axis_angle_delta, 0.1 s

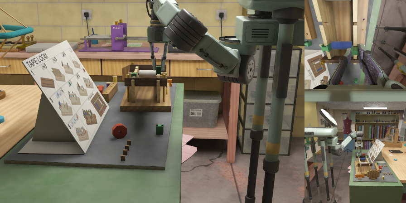R 511 -69 1027, 0 0 -100, -100 -7 0, 19. Base. Camera 400 1306 1306, 9 -95 -29, -100 -10 0

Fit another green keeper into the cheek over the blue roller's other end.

position: 0.1 0.1 -0.2; gripper: 1.0
base: 0.0 0.0 0.0
